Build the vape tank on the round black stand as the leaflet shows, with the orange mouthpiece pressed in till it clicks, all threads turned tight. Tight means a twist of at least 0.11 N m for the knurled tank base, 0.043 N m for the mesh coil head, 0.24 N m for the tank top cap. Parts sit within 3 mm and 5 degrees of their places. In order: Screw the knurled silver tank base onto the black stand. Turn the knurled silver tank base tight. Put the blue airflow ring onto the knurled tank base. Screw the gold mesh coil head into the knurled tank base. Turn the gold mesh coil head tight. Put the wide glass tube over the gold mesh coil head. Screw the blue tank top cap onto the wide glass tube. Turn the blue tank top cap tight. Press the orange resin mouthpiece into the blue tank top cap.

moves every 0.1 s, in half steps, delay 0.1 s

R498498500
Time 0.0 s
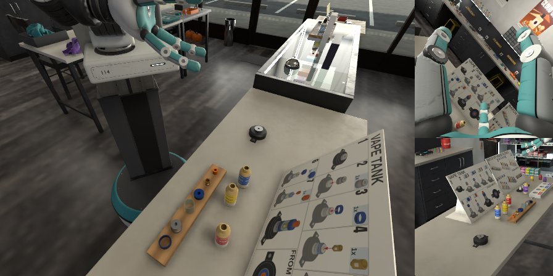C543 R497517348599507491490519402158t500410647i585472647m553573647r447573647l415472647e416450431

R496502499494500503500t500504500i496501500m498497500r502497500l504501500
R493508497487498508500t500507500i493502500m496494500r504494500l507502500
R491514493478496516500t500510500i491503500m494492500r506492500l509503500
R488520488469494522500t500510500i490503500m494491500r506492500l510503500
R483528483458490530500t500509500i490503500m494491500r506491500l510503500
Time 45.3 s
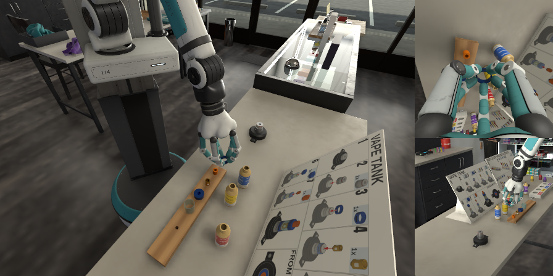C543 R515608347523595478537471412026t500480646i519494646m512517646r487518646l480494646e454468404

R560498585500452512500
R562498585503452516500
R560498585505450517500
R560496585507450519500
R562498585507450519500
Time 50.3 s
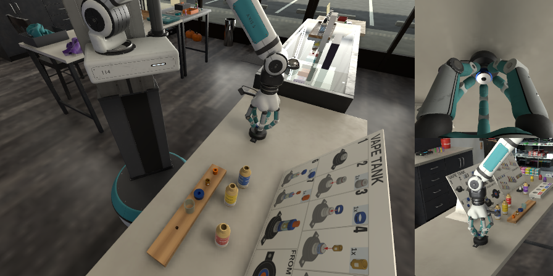C543 R554622402500600500599500511038t500474647i525492646m516522647r484522646l475492646e484487421

Rl498499501
Rt500502500i499500501m498498500r501499500l501500501
R496488503t500505500i495501501m497495500r503496500l505501501
R496478501t500505500i492502500r505493500
R491460495500500498500t500505500i494502500m497495500r503496500l506502500
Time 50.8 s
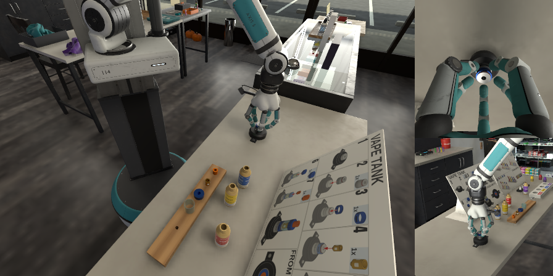C543 R554621402500600500599500511038t500474647i526491647m516522647r483523647l474491647e484487421

R481448485499498494500t500505500i494502500m496495500r503496500l506502500
R463448464494490487500t500502499i498501499m498498499r501498499l503501499
R446460445491484481500t500505498i493503497m495494497r505494497l507502497
R434472436488480476500t500501500i499501500m499499500r502498500l502501500
R431484433484478476500t500502500i497501499m498497499r501498499l503501499
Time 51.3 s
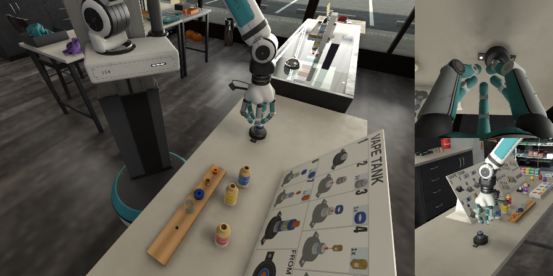C543 R546609392512599496598490519023t500480646i518494645m511515646r488516645l481494646e473475420

R429492431480478481500t500503498i494502497m497495497r503496498l506502497
R428496427481480485500t500499500i500499500m501500500r499501500l501500500
R428498425483480495500t500499501i503499501m502502501r499501501l498499501
R428498423484478503500r498502502
R428498423487478506500
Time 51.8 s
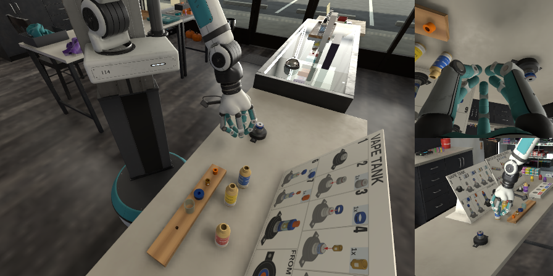C543 R528608372526595484589482541022t500480646i517494645m511515646r489515645l483494646e460467414

R425498422488480510500i501500501
R428500423488480510500
R428500427490478510500
R435502432492482510500
R445506441491486508500
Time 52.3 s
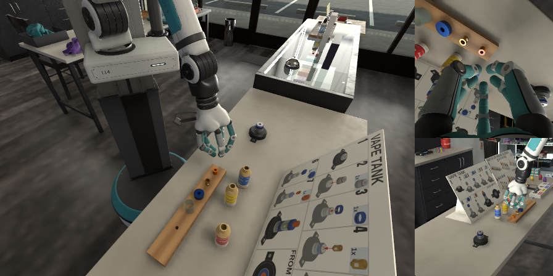C543 R509608351522595480580494559024t500480647i519494647m512516646r488516646l481494646e452466406

R456510455493490505500
R466510467495496505500
R478510479
R488508490
R493504497500500500500
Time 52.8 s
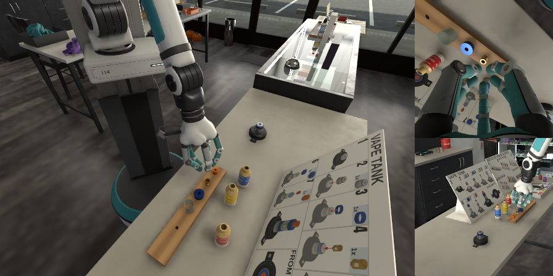C543 R500611341520595477577500564024t500480647i519494647m512516646r488516646l481494646e449468400

hold
hold
R501504496502500502500
R505512491505500505500
R508518486512502510500
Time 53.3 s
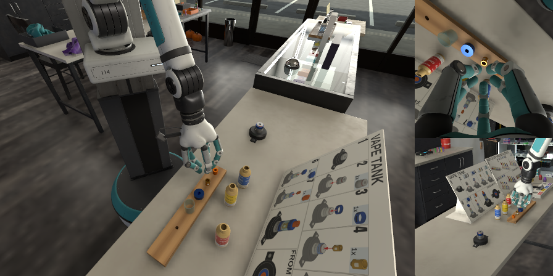C543 R500613340519596478577500564024t500480647i519494647m512516646r488516646l481494646e450469399

R510522486521502517500
R508526486526502520500
R506532489526504522500
R503536493519504515500
R500536500509502507500
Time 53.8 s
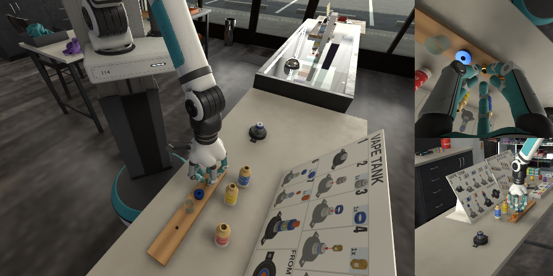C543 R502621337502600498578500562024t500480647i519494647m512516646r488516646l481494646e457479390

R498526502502500502500
R498516500
hold
hold
hold
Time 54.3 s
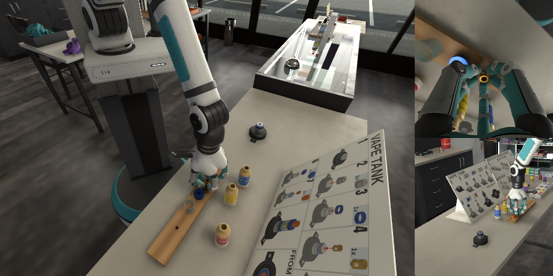C543 R502626337500600500578500562024t500480647i519494647m512516646r488516646l481494646e460485387

hold
Rt500504500i497501500m498498500r502498500l502501500
Rt500505500i495501500m497497500r503497500l504501500
Rt500505500r503497500
Rt500505500i495502500m497497500r503496500l504502500
Rt500505500i495502500m498497500r503496500l504502500
Rt500503500i495502500m498496500r503496500l504502500
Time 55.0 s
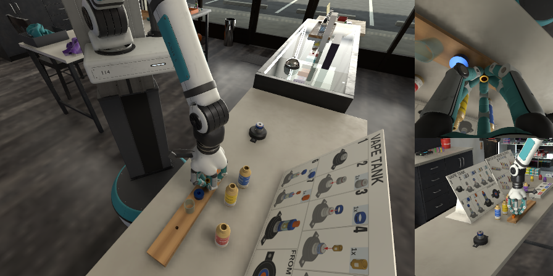C543 R502626337500600500578500562015t500486647i515495647m509513646r491513647l485495646e460485387

Rt500500499i499500499m501500500r500500499l505501500
Rt500505497i493502496m497495497r504494496l505501497
Rt500509495i488504492m493491493r507490493l510503493
Rt500513493i483506489m490487490r510486490l514505490
R498494502
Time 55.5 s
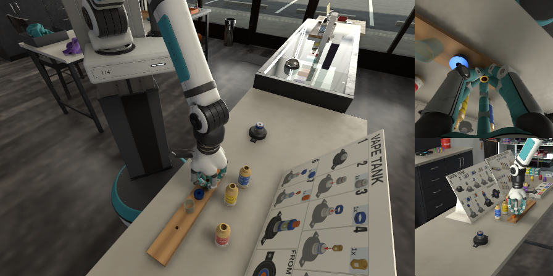C543 R502626337500600500578500562011t500488646i513496647m508512646r491512647l488496646e460485387

R498486502t500511494m491487491
R498468502500498500500i485505491
R501448504500496498500r510487491
R509438517495484495500
R523438537488466492500
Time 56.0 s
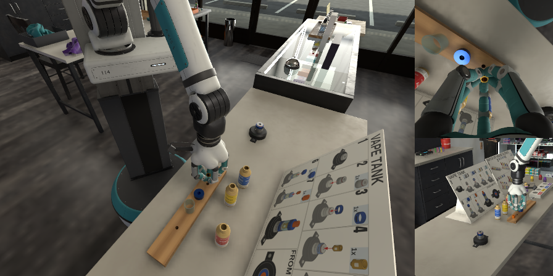C543 R503618338501600499577500564011t500488646i512496646m508512646r491511646l488496646e458481389

R536450553482452489500
R543464561480446487500
R546478563480444487500
R548488563480444487500
R548494565480442489500
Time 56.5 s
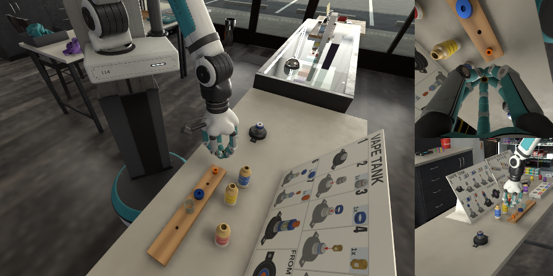C543 R515608352515598486540507592011t500488646i512496646m508512646r491511646l488496646e455469403

R549496569483440493500
R551498570486440498500
R553498570489440504500
R553498568491440508500t500510494i485506491m492487491r511487491l512506492
R553498568494440513500
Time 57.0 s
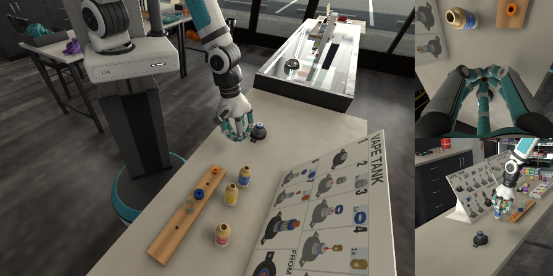C543 R530608371526595484485521597011t500488646i512496646m508512646r491511646l488496646e459467412

R552498566497442519500
R552498564502444522500
R550498562504444524500
R550502562504444524500
R547506559504448522500
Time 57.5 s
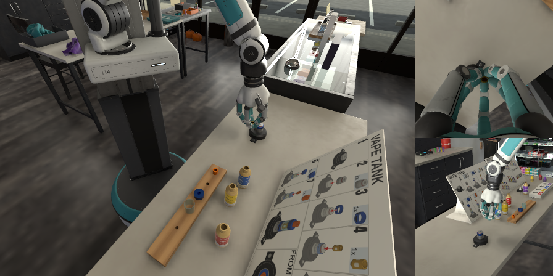C543 R544608388513599495433513574011t500488646i512496647m508512646r492512647l488497646e468472418

R542508556505456517500
R535514547504466513500
R527520536503480508500i485507491r510487490l512505492
R516520524503490504500
R506516511
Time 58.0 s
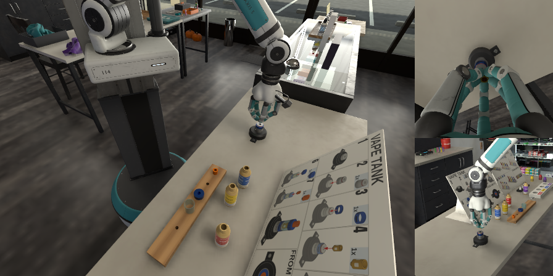C543 R554613401500600500413500549011t500488646i512496647m508512646r492512647l488497646e479481422

R501510504
hold
hold
R496498501
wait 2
R498500500
R500502500
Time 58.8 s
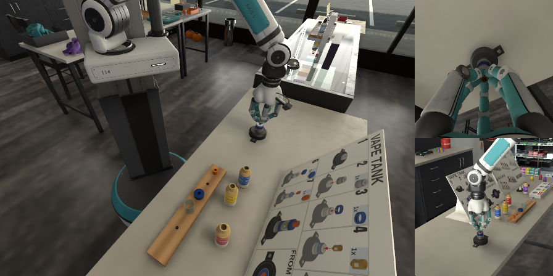C543 R554615402500600500412500548011t500488646i513496647m508512646r492512646l488497646e481484422

R500502500
R498502500
R496504501
R496504501500502500500
R498500500500522500500
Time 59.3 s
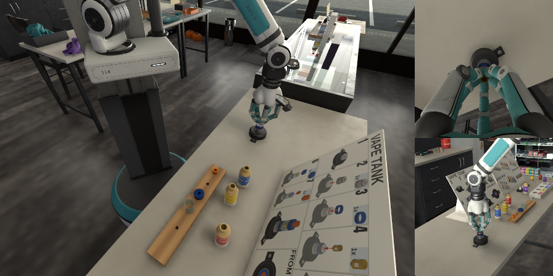C543 R555616402500600500412500548011t500488646i513496647m508512646r492512646l488496646e482484422

R498500500500548500500
R496500501500576500500
R496500501500596500500
R496500501498604500500
R496500501498606500500
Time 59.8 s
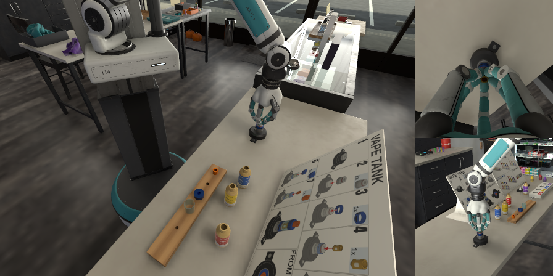C543 R555617401500600501448499586011t500488646i513496647m508512646r492512646l488497645e482485421

R496500501500606500500
R496500501500606498500
R496500503500606500500
R496500503500606500500
R496500503500606500500
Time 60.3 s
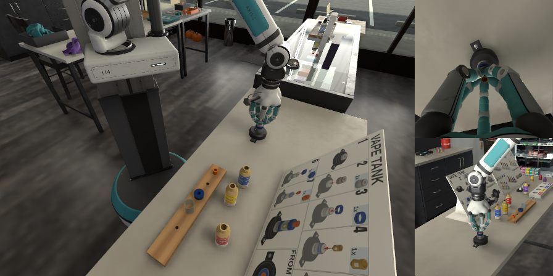C543 R554617401500600500543500590011t500488646i513496647m508511646r492512646l488497645e482484422

R496500503500606500500
R498500502500606500500t501509495i485507490m490487491l511504493
R498500502500606500500
R498500502500606500500
R498500502500606500500
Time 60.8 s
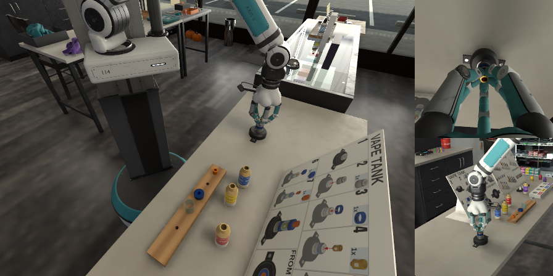C543 R554617402500600500599500514011t500488646i513496647m508511646r492512646l488496646e482484422

R498500502500606498500
R498500502500604498500
R498500502500604500500
R498500502500606500500
R498500500500606500500
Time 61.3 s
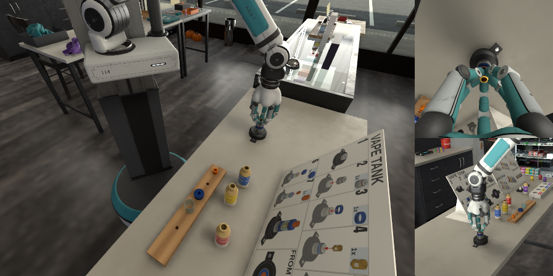C543 R554617402500600500566500425011t500488646i512497647m508511646r492512646l488496646e482484422

R498498500500606500500t501510495m492487491r510487490l512506493
R498500500500606500500
R498500502500606500500
R498500500500604500500
R498500500500604500500
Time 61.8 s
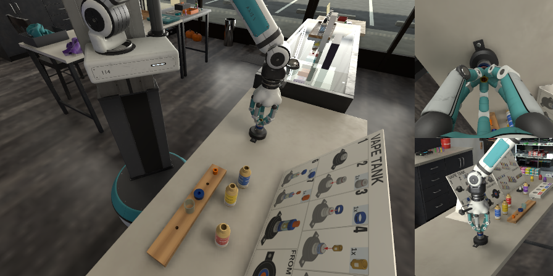C543 R554617402500600500473500404011t500488647i512497647m508511646r492512646l488496646e482485422

R498500500500606500500
R498500500500606500500
R498500500498604500500
R498500500498592500500
R498498500500574498500
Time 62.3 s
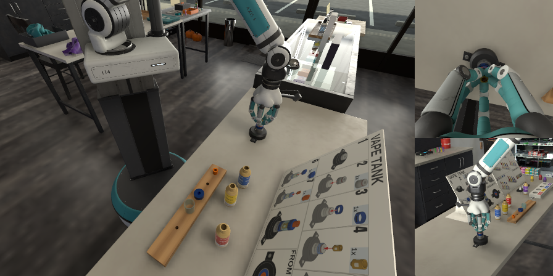C543 R555617402500600500405500469011t500488647i512497647m508511646r492512646l488496646e482485422

R498498500500544498500
R498500500500518500500
hold
hold
R498498500500498500500t500506496i490504494m494491494r507491494l508504495
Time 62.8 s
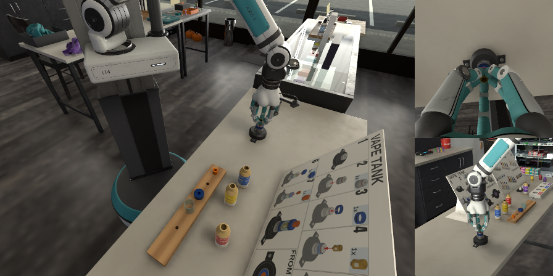C543 R555617402500600500400500505011t500488647i512497647m508512646r492512646l488496646e482485422

Rt500501499i498501499m499498499r502498499l502501499
R498500500500496500500t500499500i501500500m500501500r500501500l499500500
hold
R496500501500496500500t500499500i501500500m501500500r500500499l499500500
R496498503500490498500t500499500m501500500r500500499
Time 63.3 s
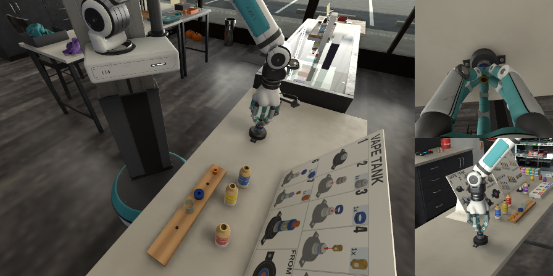C543 R555617402500600500400500504014t500487647i514496647m509513646r491513647l486496646e482485422

R496498503500466498500t500496500i504499500m503503500r498503500l496499500
R498498500500438500500t500492500i506498500m504505500r496505500l494498500
R498498500500414500500t500494500i505497499m504505500
R496498501500402500500i503498500m502502500r498502500l497499500
R496496501500396500500
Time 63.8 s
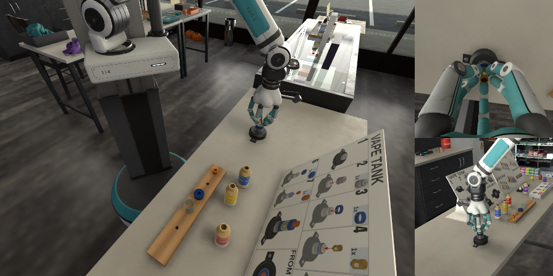C543 R555617402500600500408500462025t500480647i519495647m512517646r488517646l481494646e482485422

R498496500500394500500m499499500r501499500
R498496500500396500500m499499500
R496498503500396500500
R496498503500394500500
R498498500500394500500
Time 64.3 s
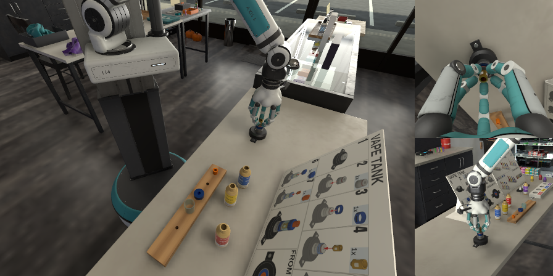C543 R555617402499600500480500402025t500479647i520494647m512517646r488517646l481494646e482485422

R498498500500396500500
R498498500500396500500
R496498501500396500500
R496496501500394500500
R496496501500394500500
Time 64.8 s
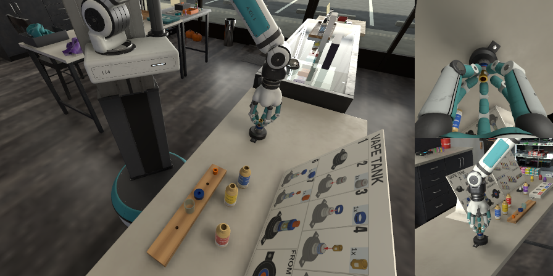C543 R555617402500600500571500430025t500479647i520494647m512517646r488517646l481494646e482485422

R498498502500396500500
R498498502500396500500
R496498503500396500500
R496498501500396500500
R496498501500394500500
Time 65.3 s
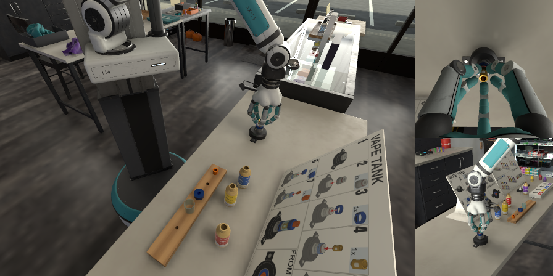C543 R555617402500600500598500520025t500479647i520494647m512517646r488517646l481494646e482484422

R498498500500394500500
R498498500500396500500
R496498501500396500500
R496498501500404500500
R498496502500418500500
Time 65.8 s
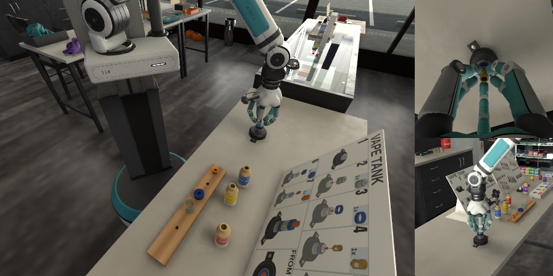C543 R554617402500600500537500593025t500479647i520494647m512517646r488517646l481494646e482484422

R498496502500452500500
R496498501500482500500
R496498501
hold
Rt500502500i498501500m499499500r500499500l501500500
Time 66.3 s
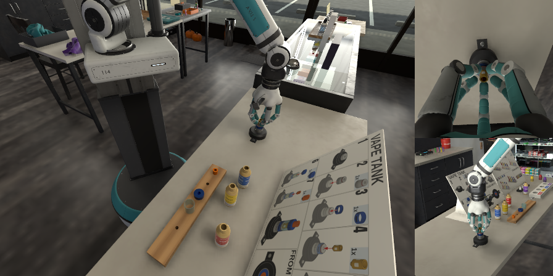C543 R554617402500600500498500600025t500479647i520494647m512517646r488517646l481494646e482485422

R498498500500502498500t500505500i495502500m498496500r502496500l504501500
R498498500500504498500t500505500
R496498501500504500500t500505500i494502500m497496500r503496500l504501500
R496498501500504500500t500505500i494502500m497496500r503496500l504501500
R498498500500510500500t500505500i494502499m497496500r503496500l504501500
R498498502500520500500t500500499i499500499m497496500r502498500l504501500
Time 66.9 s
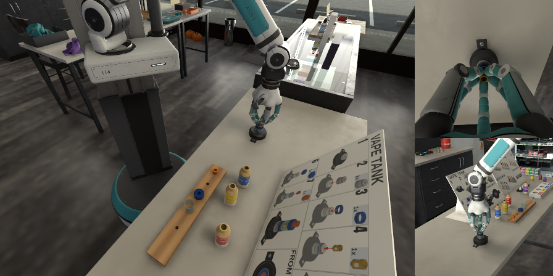C543 R554617402500600500501500600014t500486647i514496647m509513647r491513647l485495646e482484422

R498498502498546500500m500500499r500500499l505501500
R498498502498572500500t500506497i492503496m496495496r504494496l505501497
R498498500500590500500t500511496i486505493m492491493r507490494l510503494
R496498501500600500500t500514493i481507489m489487490r509486491l514505490
R498498502500604500500t500513493m490487491r509487491
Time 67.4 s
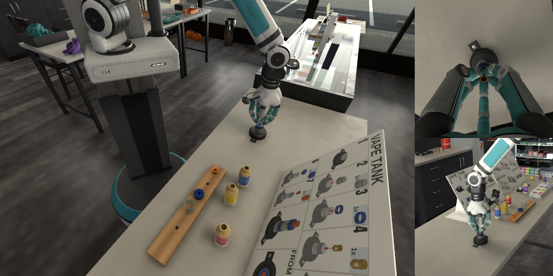C543 R554617402500600500550500587012t500487647i513496647m509511647r492511646l487496647e482485422

R498498502500604498500
R498498502500606498500i483505490
R498498502500606500500
R500498500500604500500
R500496500500604500500
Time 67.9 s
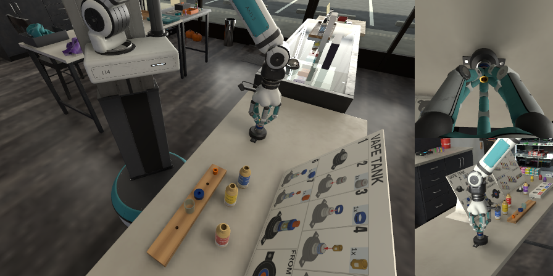C543 R554617402500600500600500506010t500488647i512496647m508511646r492511647l488496646e482485422

R498496500500606498500
R498498500500606498500
R498498500500604500500
R498498500500604500500
R498498500500606498500
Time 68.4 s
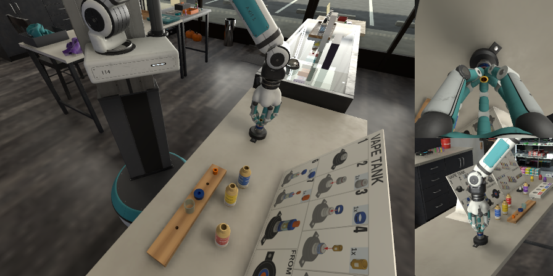C543 R554617402499600500561500421010t500488647i512496647m508511646r492511647l488496646e482485422

R498496500500606498500
R498496500500606500500
R498498500500604500500
R498498500500604500500
R498496500500604500500
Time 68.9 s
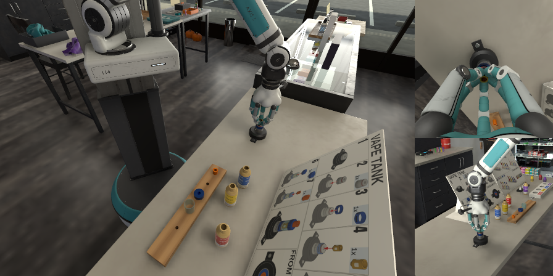C543 R554617402500600500467500406010t500488647i512496647m508511646r492511647l487496646e482485422

R498498500500606500500
R496498501500606500500
R496496501500602500500
R496498501500586500500
R496498501498566500500
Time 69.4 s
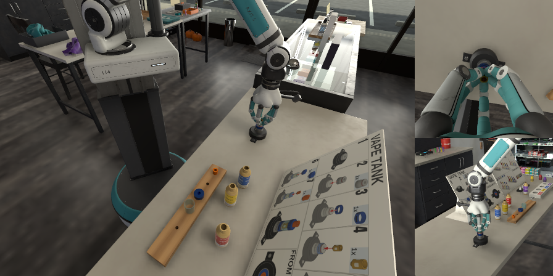C543 R555617402500600501403500475011t500488647i512496647m508511646r492511647l487496646e482485421

R496496501498536500500
R496498503500512500500m492486491l514505491
Rt500510495i485504492m493488493r508488492l512504493
Rt500508496i488504493m495490494r507490494l509503494
hold
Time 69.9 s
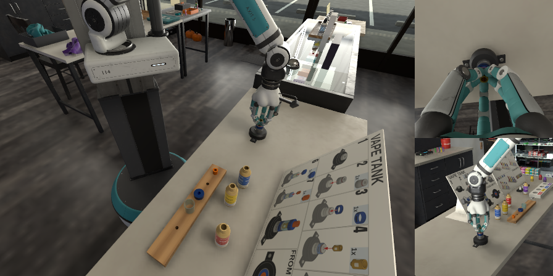C543 R554617402500600500400500506011t500487647i513496648m508511647r492511647l487496646e482484422

R498498500i487504493
Rt500505498i493502497m497495497r503495497l505502497
R498498500500498500500t500501500i500499500m499500500r500500499l501500500
Rt500499500m500501500r500501500l499500500
R496498501500498500500i501500500m501500500
R496498501500498500500t500499499m501500499r500500499
R498498502500496500500t500499499i501500499m501501499r499501499l499500499
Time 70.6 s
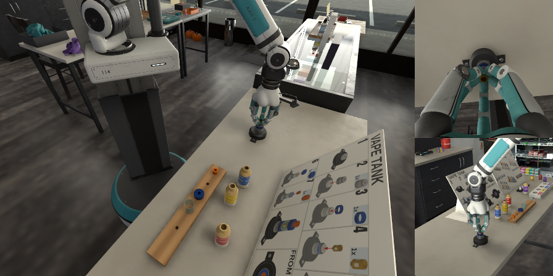C543 R554617402500600500400500505014t500485648i514495648m509512647r491513647l485495646e482485422

R498498502500480500500t500495499i505498499m503504499r497504499l496498499
R498498500500452498500t500493499i508497498m504505500r496505500l493498500
R496496501500426498500t500495500i506498499m503504500l495498501
R496496501500406500500i503499500m501502501r499501501
R498498500500398500500
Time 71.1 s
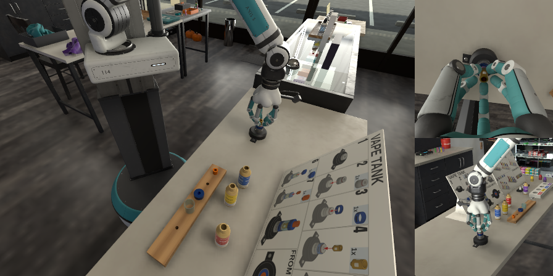C543 R554617402500600500407500463026t500479646i520493646m513517646r487517646l480494646e482484422

R498498500500396500500i499500500l501500500
R496498501500394500500
R496498503500394500500
R498498502500396500500
R498498500500396500500
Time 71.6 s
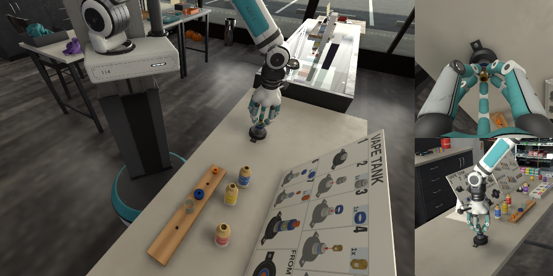C543 R554617402500600500480500402026t500479647i520493646m512517647r488517647l481493646e482484422

R498498500500394500500
R498498500500394500500
R498496502500396500500
R496496503500396500500
R496498501500394500500
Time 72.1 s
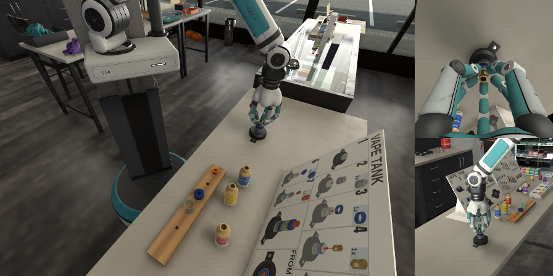C543 R555617402500600500570500429026t500479647i520493646m512517647r488517647l481493646e482485422

R498498500500394500500
R498498500500396500500
R496498501500396500500
R496498501500396500500
R498496502500394500500
